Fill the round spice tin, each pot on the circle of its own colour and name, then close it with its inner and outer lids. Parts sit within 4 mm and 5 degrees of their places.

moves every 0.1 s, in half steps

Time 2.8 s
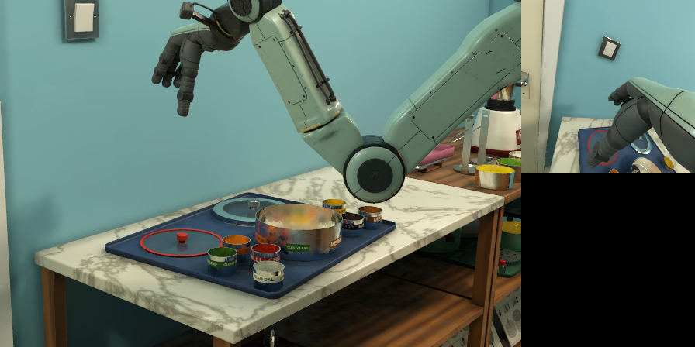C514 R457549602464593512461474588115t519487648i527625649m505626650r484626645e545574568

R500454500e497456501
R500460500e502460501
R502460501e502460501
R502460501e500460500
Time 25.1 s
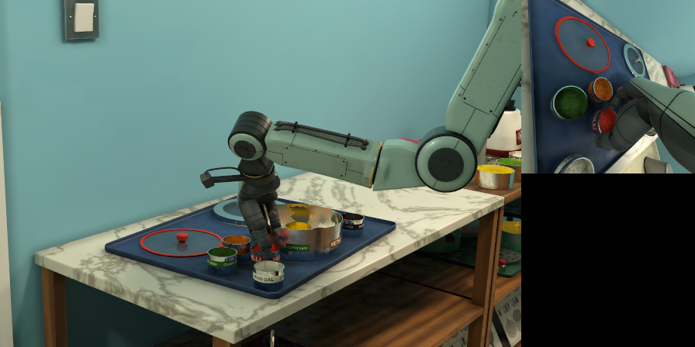C514 R501628616528595487487517598033t519520649i520591650m508552588r486548578e577570574

Ri504471493m500500496
Rt503533492i504469492m500500496r500500496
R500498500t502530493i503470493m500500496
R502482501t502528494i503472493m500500496r500500497
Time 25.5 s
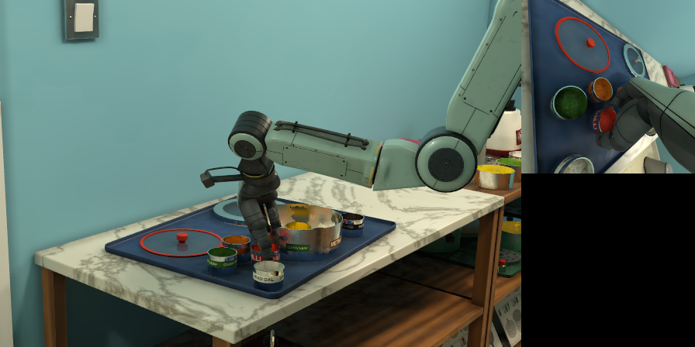C514 R501627616528595487487517598031t519521648i520591650m508552583r486548573e577570574

R503460502t502526495i503474494m500500496r500501497
R505432507500498500500t502522496i503478496m500500496r500501497
R510414515500494500500t502519497i502481497m500500496r500501497
R523412532500486500500t502517497i502483497m500501497r500501497
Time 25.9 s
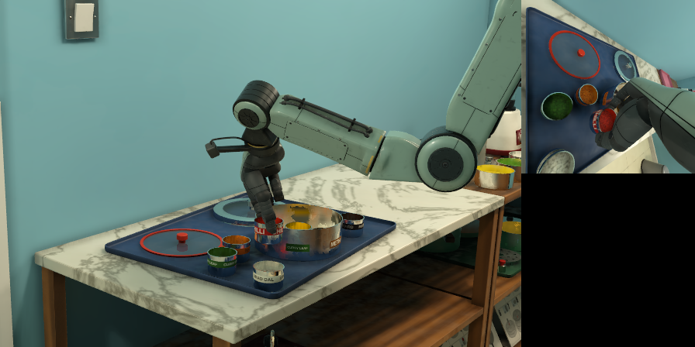C514 R502614618528595488485517597032t519521649i520591650m508552578r486549570e577570575

R538426547498480499500t501516498i501483497
R551454564499474497500t501515498i501484498m500502499r500501498
R560480576501468498500r500502499
R562496581500464500500
